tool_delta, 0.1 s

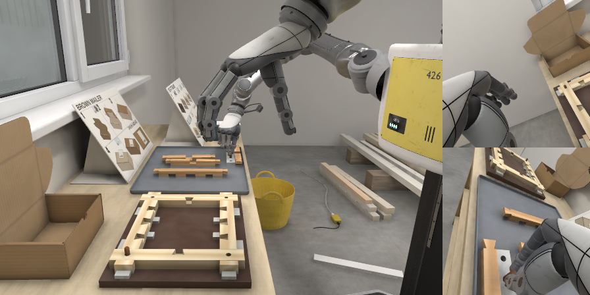R 40 405 1210, 0 100 0, -53 0 -85, 0, tips 17 40 134, 17 60 135, 7 47 75, -11 43 67. L 41 118 463, 0 100 0, 98 0 22, 104, tips 9 10 133, 25 -112 135, 6 -113 135, -11 -113 131. Base. Camera 448, 0 31 95, 100 -1 0

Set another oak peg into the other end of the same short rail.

R500500500500500500501t501512496i502488496m500500497r500500497 L500500500 B500500500
